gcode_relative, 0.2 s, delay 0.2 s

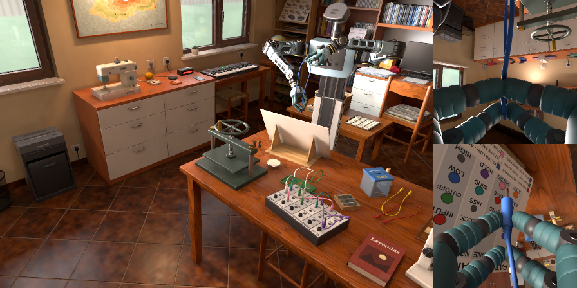R 566 2 1019, 39 52 -76, -70 70 12, 5, tips 19 -8 131, 19 13 131, -19 5 130, -19 -5 130. L 551 -7 1287, 61 -61 -50, 71 71 0, 0, tips 19 4 109, 19 -7 109, -19 -6 129, -19 7 129. Base. Camera 2352 581 1730, -73 -49 -47, -56 83 0

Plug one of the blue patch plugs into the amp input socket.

T1 G91 G1 X-7.9 Y-8.5 Z4.0 A0.0 B0.0 C0.0 S0.0
